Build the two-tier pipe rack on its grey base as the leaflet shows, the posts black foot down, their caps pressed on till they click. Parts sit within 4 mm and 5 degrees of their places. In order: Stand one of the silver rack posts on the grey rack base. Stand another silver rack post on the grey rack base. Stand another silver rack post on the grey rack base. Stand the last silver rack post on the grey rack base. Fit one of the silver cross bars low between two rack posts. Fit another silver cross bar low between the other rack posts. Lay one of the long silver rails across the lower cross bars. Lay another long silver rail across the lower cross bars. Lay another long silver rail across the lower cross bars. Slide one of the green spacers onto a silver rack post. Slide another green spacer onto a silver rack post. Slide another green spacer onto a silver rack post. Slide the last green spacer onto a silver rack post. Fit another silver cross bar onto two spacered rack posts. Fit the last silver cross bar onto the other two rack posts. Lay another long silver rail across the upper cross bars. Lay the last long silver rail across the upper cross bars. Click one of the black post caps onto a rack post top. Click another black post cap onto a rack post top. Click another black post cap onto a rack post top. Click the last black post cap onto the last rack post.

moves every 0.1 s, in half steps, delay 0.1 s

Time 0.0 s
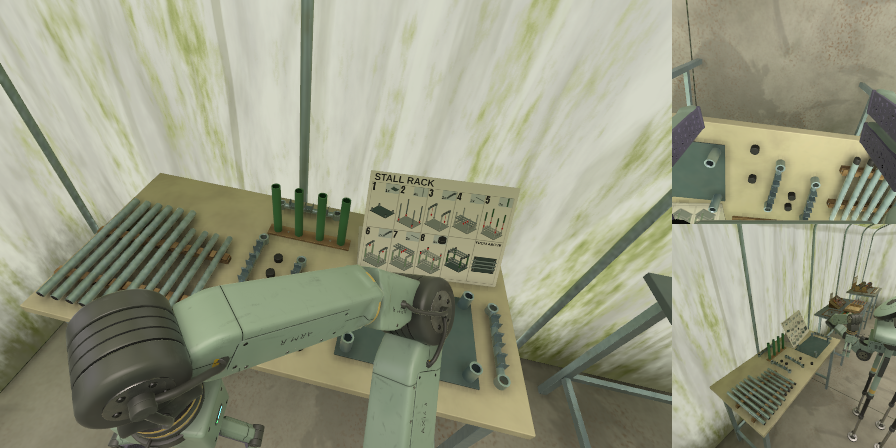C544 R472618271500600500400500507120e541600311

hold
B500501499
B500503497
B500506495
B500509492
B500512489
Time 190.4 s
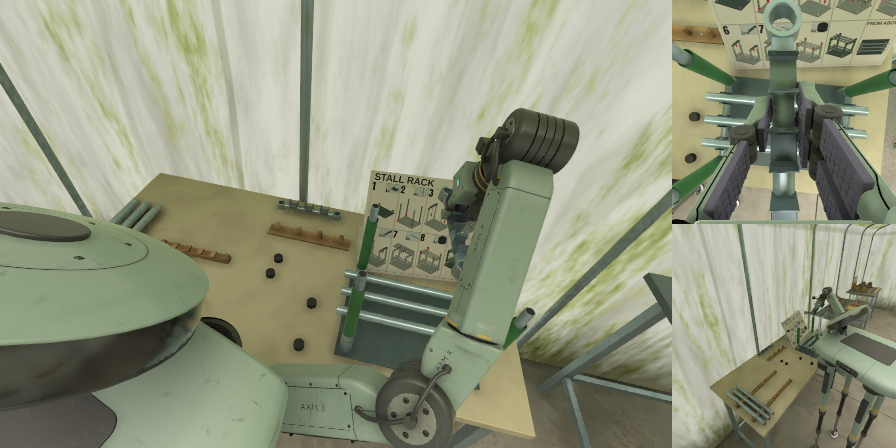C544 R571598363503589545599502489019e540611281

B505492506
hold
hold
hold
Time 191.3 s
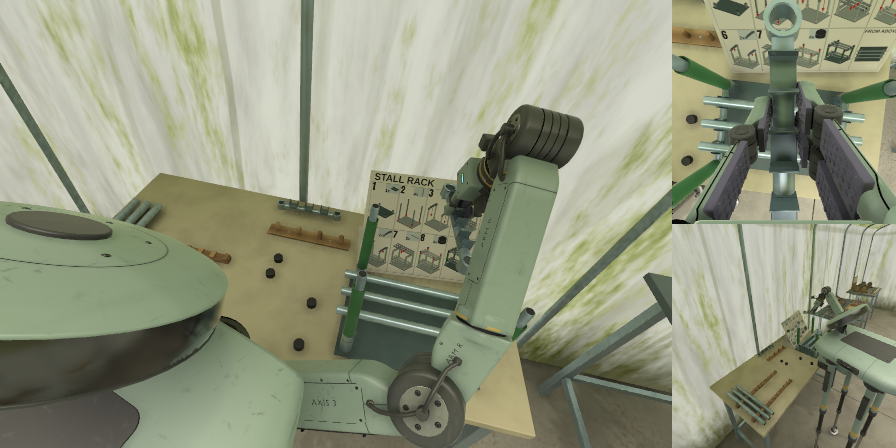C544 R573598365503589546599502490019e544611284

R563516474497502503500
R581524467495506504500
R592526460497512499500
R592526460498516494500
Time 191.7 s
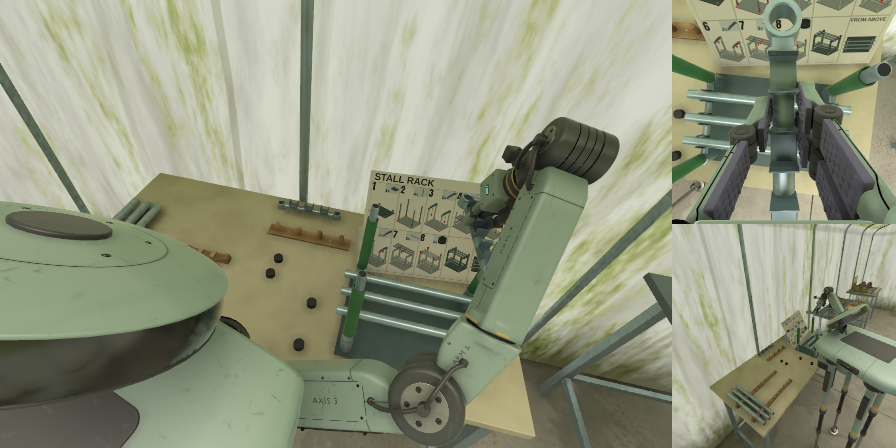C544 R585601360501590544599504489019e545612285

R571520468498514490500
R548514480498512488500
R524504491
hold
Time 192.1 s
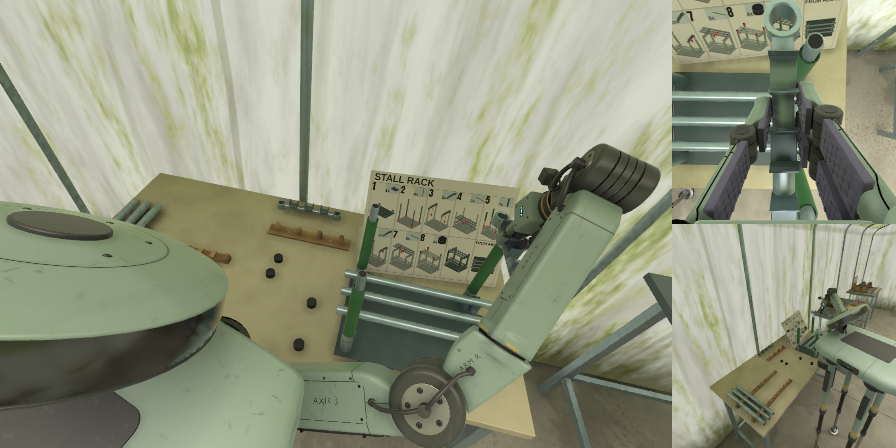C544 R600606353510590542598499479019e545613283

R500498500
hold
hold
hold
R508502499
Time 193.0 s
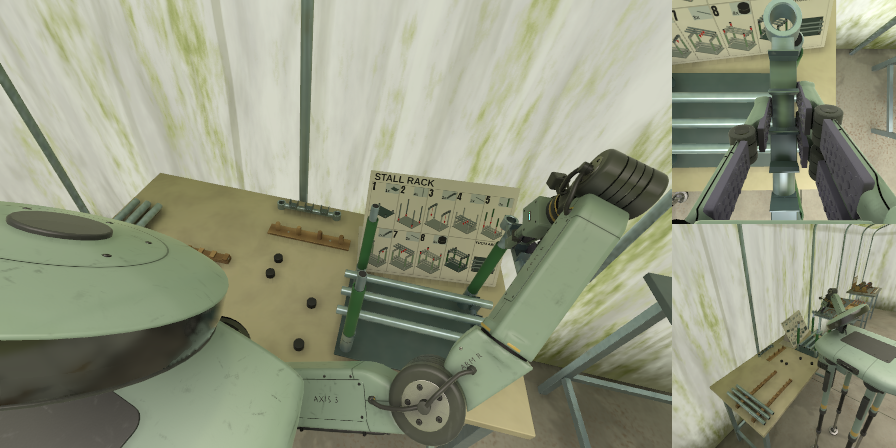C544 R604607353511590542598498479019e546613285

R506514500
R500514500
R497512499
R500512500
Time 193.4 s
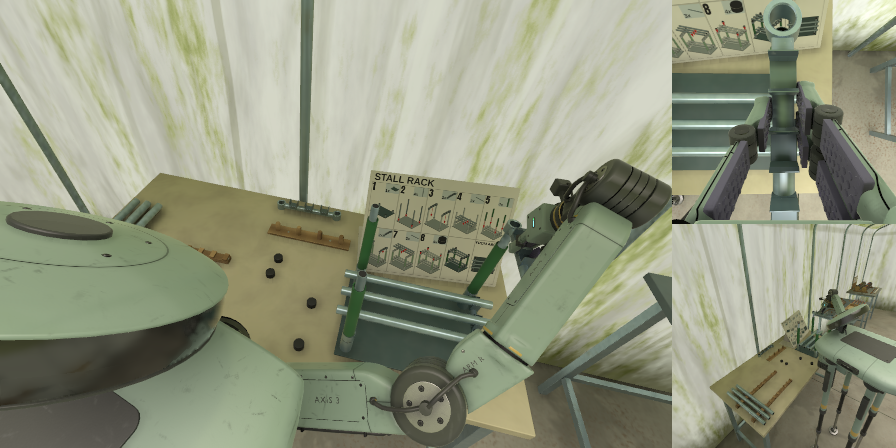C544 R607610352512590543598497479020e546615284

R502514499
R503516501
hold
hold
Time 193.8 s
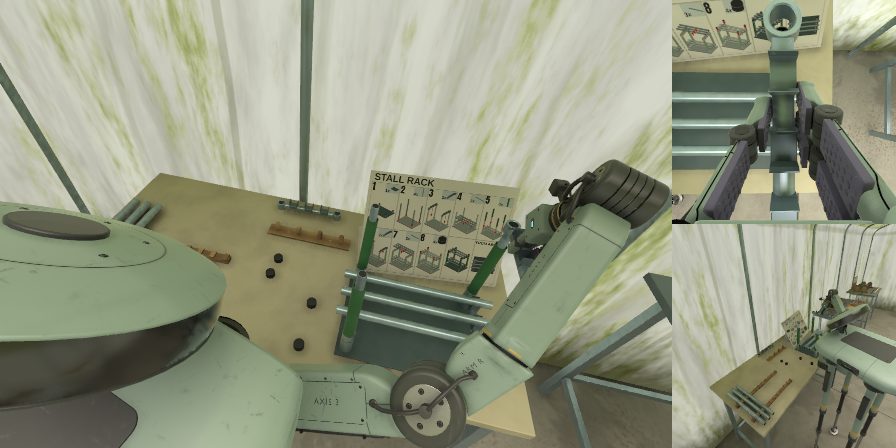C544 R606610352512590543598497479019e546615284

hold
R503506501
R500496500
R487488501
R475478503500502500500
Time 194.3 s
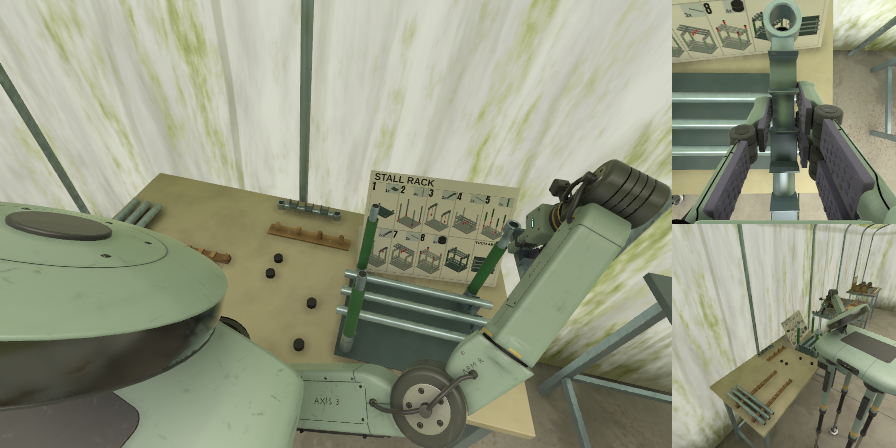C544 R606610352512590543598498479019e546615284

R473478502
R477486502
R487494501
hold
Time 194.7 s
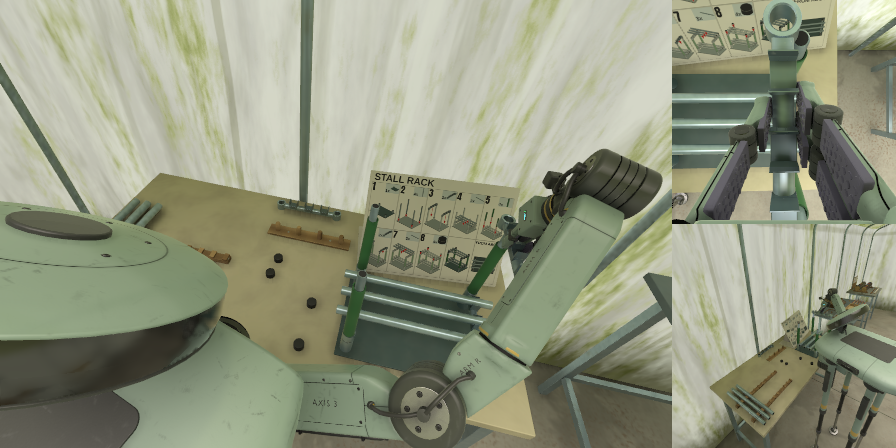C544 R601606353512590543597497478019e545613282

hold
R508502499
R519504499
R527506498
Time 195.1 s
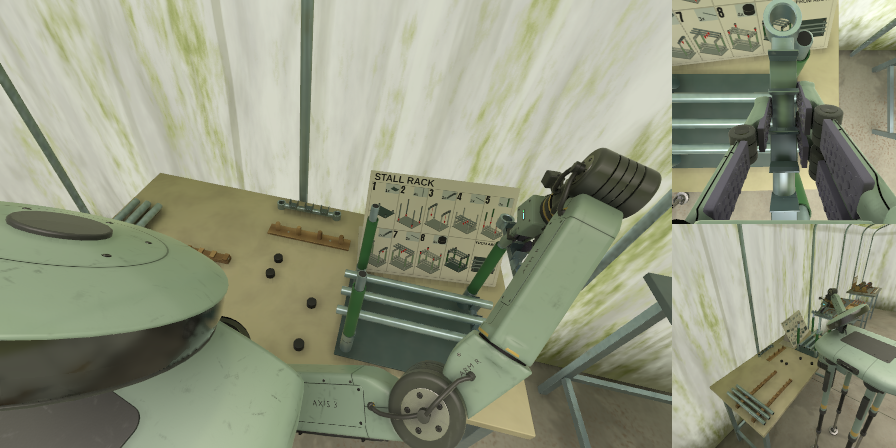C544 R601607353512590543598498478019e545613282

R527506498500500500500
R516510498
R506514500
R502516499
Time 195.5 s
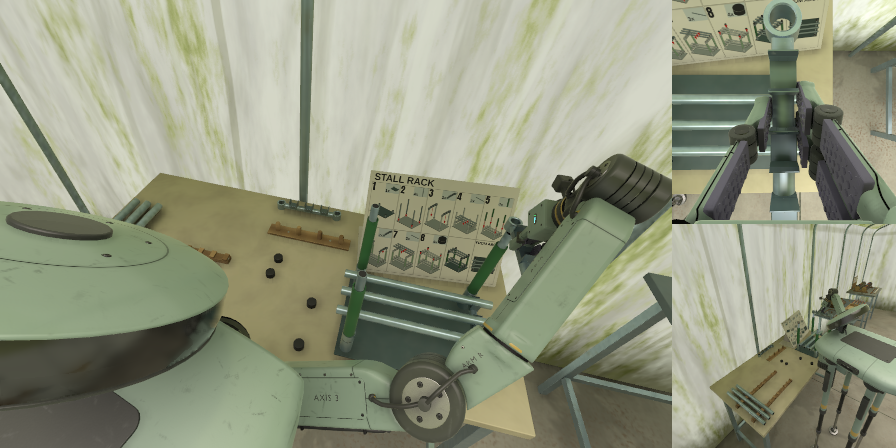C544 R606608352511590543598498478019e546613285

R499512498
R499512498
R502514499
R503516501
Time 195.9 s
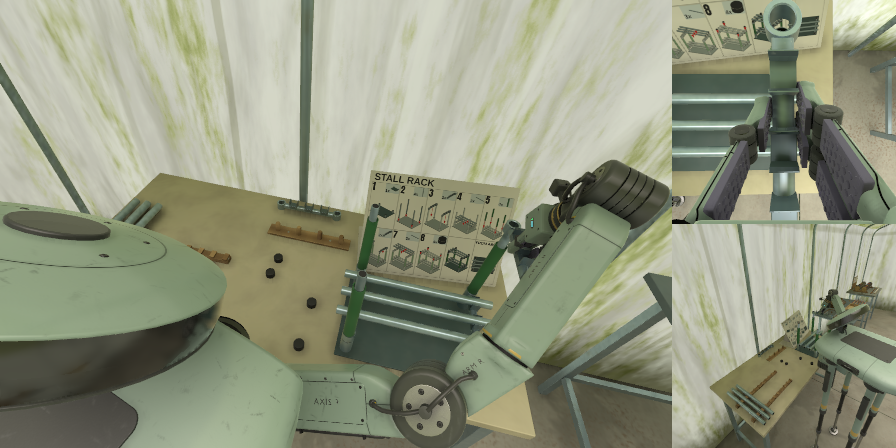C544 R606610352512589543598498478019e546615284

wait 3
R503506501
R500496500
R489488500
R477478500
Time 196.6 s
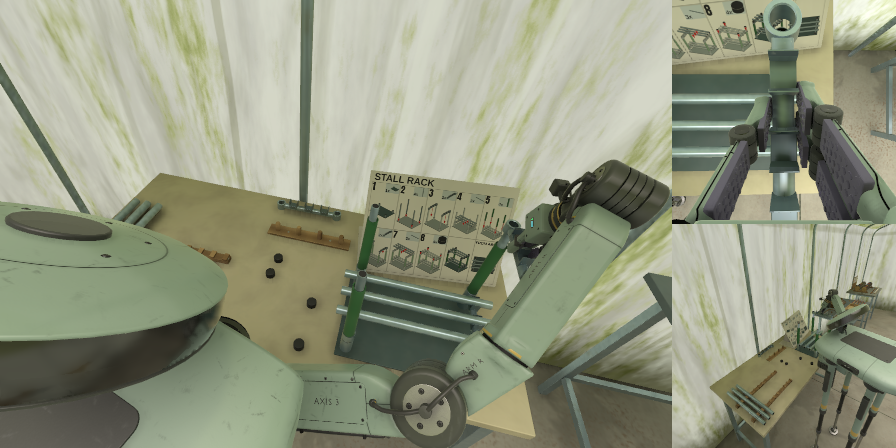C544 R606610352512590543598498478019e546615284

R473478502
R475486503
R485494501
hold
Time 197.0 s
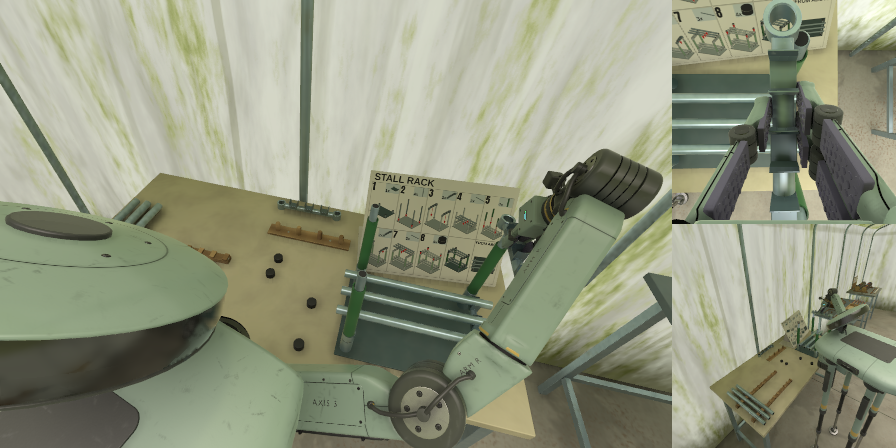C544 R601607353512590543597497478019e545613282

hold
hold
R510502498
R521504498
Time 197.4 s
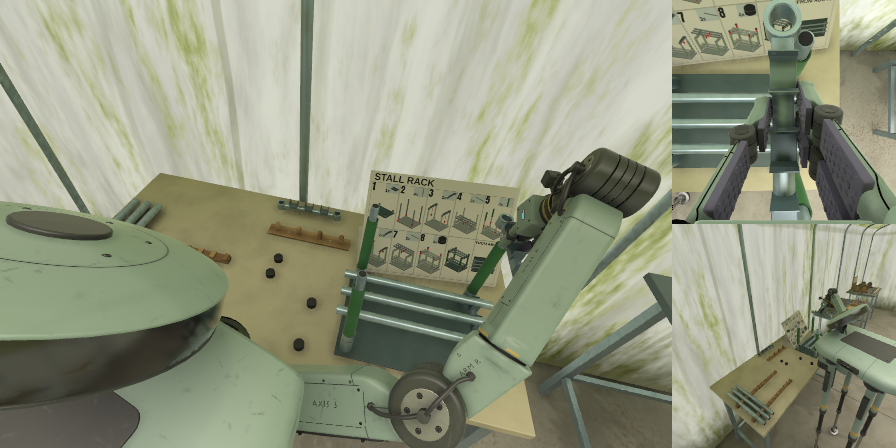C544 R601606353512590543598498478019e545613282

R527506498
R527506498
R518510497
R506514500
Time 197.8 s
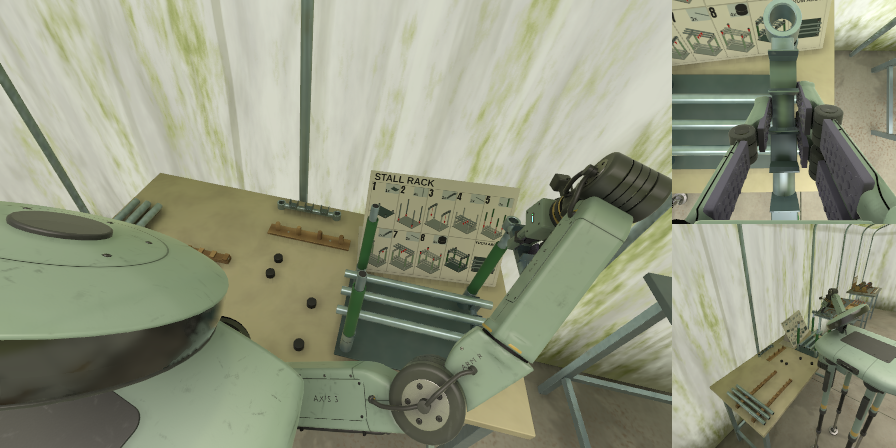C544 R606608352511590543598498478019e546613285

R502516499
R500514500
R499512498500500500500
R502514499
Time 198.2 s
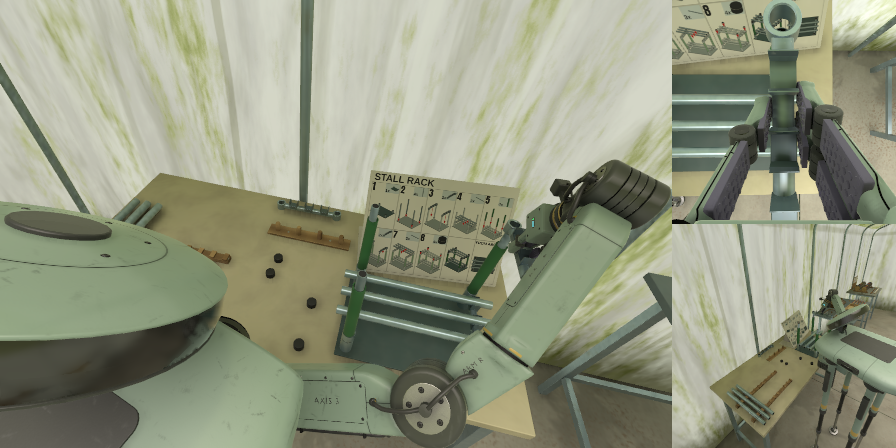C544 R606610352512589543598498478019e546615284

R504516500
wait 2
R503506501
R500496500
R490488502
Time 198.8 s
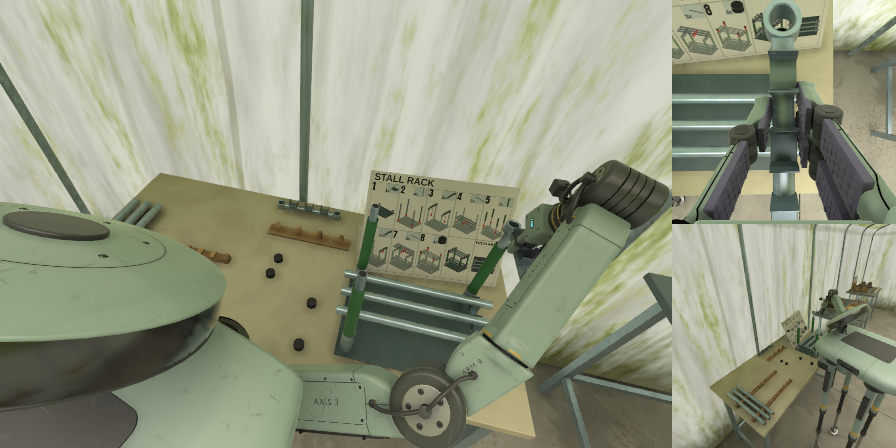C544 R606610352512589543598498478019e546615284

R477478502500502500500
R471478503
R475488501
R485494499
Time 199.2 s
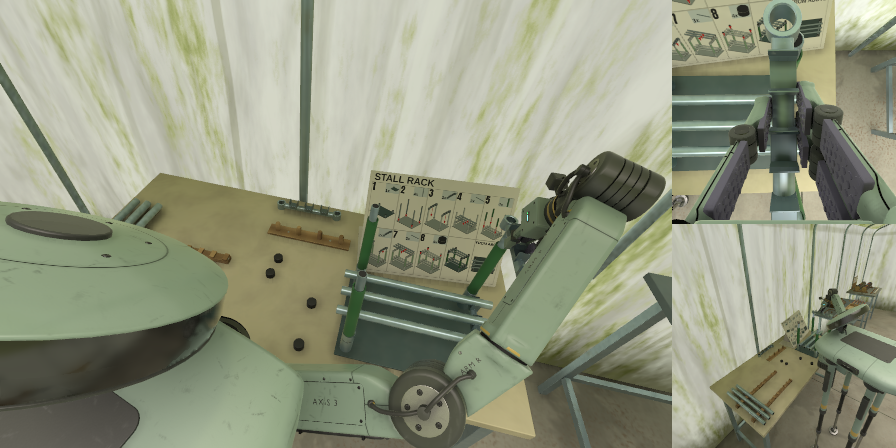C544 R603607353512589543597498477019e545613283

hold
R500498500
hold
hold
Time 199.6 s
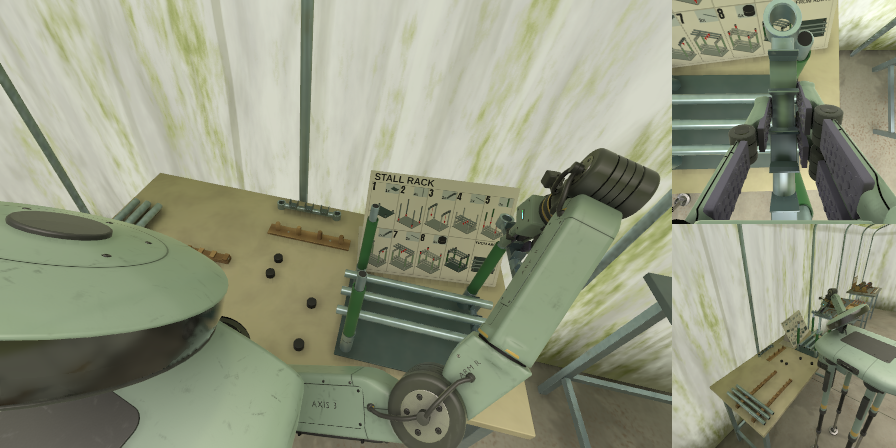C544 R601606353512589543597498477019e545613282

hold
R509500496
R519504493
R525506493
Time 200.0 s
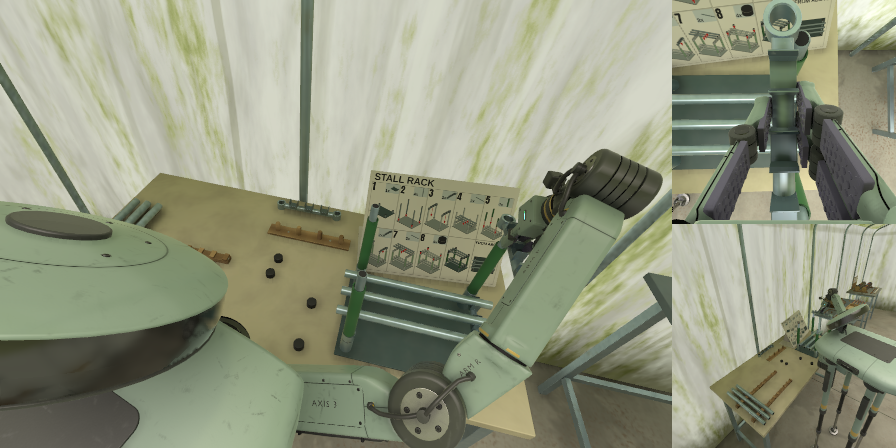C544 R602607352512589543597498477019e545613282

R525506493501498497500
R515510494
R505514496
R500516500
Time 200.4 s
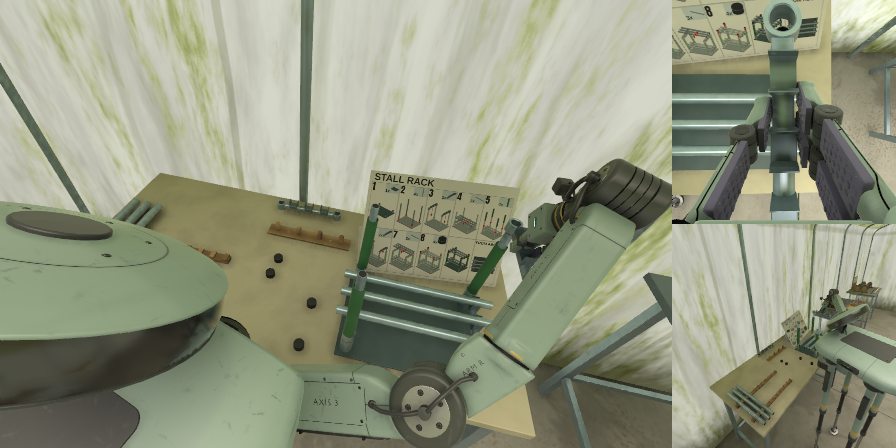C544 R606609351512589544598497478019e546614283

R500512500
R500510500
R499506498
hold
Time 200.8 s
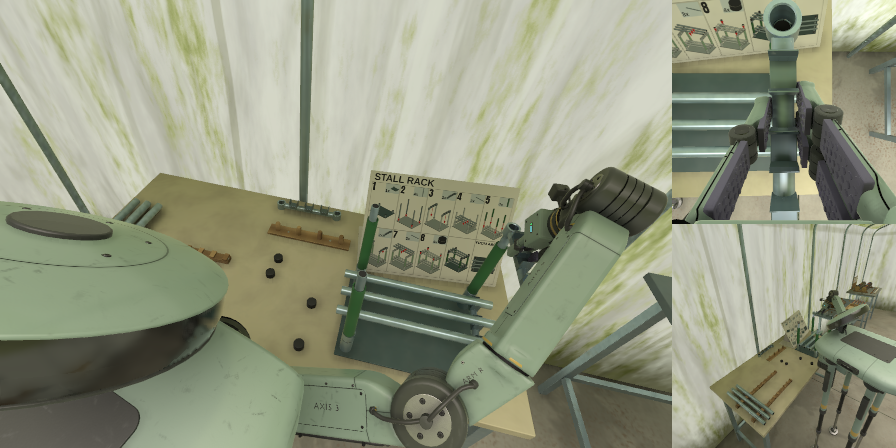C544 R606612351513589544598497478019e546616281

R500500500
hold
hold
R499502498
R497508499e506512500
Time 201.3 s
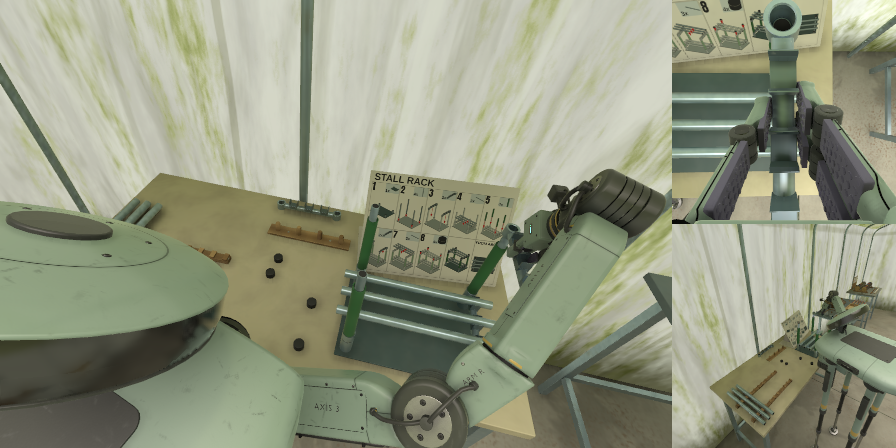C544 R606612351513589544598497478019e546617281

R498514501
R500516500
R499518498
R499518498
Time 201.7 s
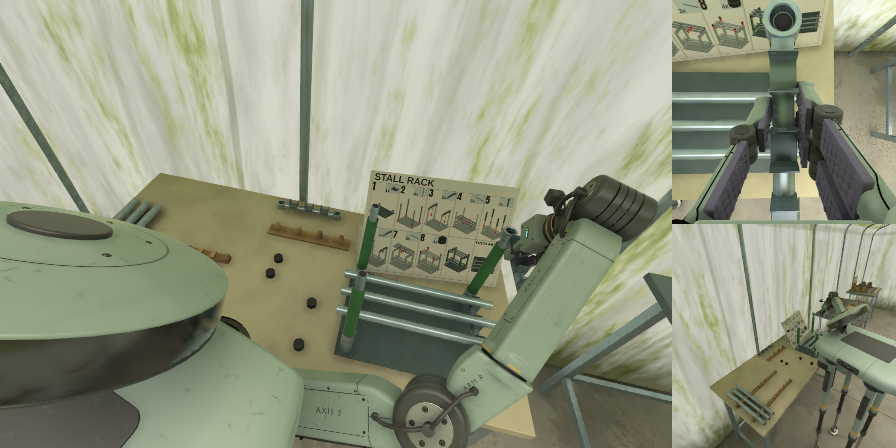C544 R606615351513589544598497478019e547620280

R500518500
R500518500e498502488
R498516501e494496485
R500510500e492494486
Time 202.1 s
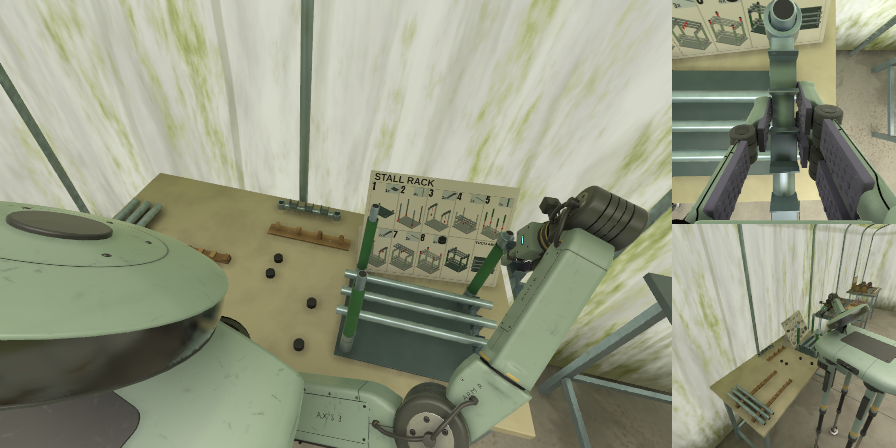C544 R606619351513589544598497478019e547622277

R502508499
R503508501
hold
hold
